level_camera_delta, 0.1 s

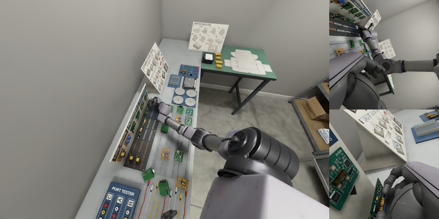R -119 777 567, -79 59 19, 33 15 93, 17, tips 16 23 109, 23 68 110, 5 44 67, -12 42 60, -27 39 54. L 51 570 -166, 92 -22 32, 28 -19 -94, 96, tips 15 12 123, 26 -105 124, 5 -106 125, -16 -106 122, -40 -102 103. Base. Head -57 57. Camera 805, 0 84 54, 100 0 0

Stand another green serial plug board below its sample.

R500500500500500500501t500500499i500502499m500500505r500499504l500499504 Lt500500500 B500500500
